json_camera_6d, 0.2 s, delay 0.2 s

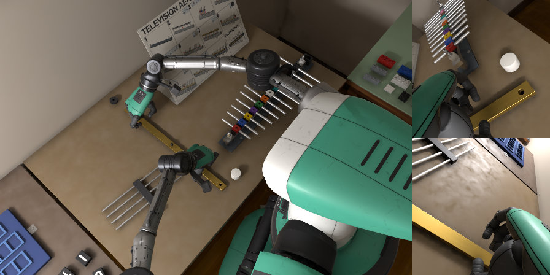R -213 -57 1188, 1 49 87, -67 65 -36, 19, tips 17 23 107, 17 70 108, 6 44 74, -10 41 66, -21 39 60. L -6 106 1098, 0 49 87, -66 65 -37, 18, tips 17 -24 106, 17 -70 107, 6 -44 74, -10 -40 66, -22 -39 60. Base. Camera 1835, 0 -48 -87
{"right": {"position": [-0.213, -0.057, 1.188], "rotation": [0.745, 0.578, -0.333, -0.667, 0.650, -0.363], "gripper": 0.019, "thumb": [0.017, 0.023, 0.107], "index": [0.017, 0.070, 0.108], "middle": [0.006, 0.044, 0.074], "ring": [-0.010, 0.041, 0.066], "little": [-0.021, 0.039, 0.060]}, "left": {"position": [-0.006, 0.106, 1.098], "rotation": [0.748, 0.579, -0.325, -0.664, 0.652, -0.366], "gripper": 0.018, "thumb": [0.017, -0.024, 0.106], "index": [0.017, -0.070, 0.107], "middle": [0.006, -0.044, 0.074], "ring": [-0.010, -0.040, 0.066], "little": [-0.022, -0.039, 0.060]}, "base": [0.000, 0.000, 0.000]}

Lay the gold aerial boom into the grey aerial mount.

{"right": {"position": [-0.214, -0.056, 1.189], "rotation": [0.744, 0.582, -0.329, -0.668, 0.650, -0.361], "gripper": 0.019, "thumb": [0.017, 0.024, 0.106], "index": [0.016, 0.070, 0.108], "middle": [0.006, 0.044, 0.074], "ring": [-0.010, 0.041, 0.065], "little": [-0.021, 0.039, 0.060]}, "left": {"position": [-0.006, 0.105, 1.099], "rotation": [0.748, 0.580, -0.323, -0.664, 0.653, -0.365], "gripper": 0.018, "thumb": [0.017, -0.023, 0.106], "index": [0.017, -0.071, 0.108], "middle": [0.006, -0.044, 0.075], "ring": [-0.010, -0.040, 0.066], "little": [-0.021, -0.039, 0.060]}, "base": [0.000, 0.000, 0.001]}
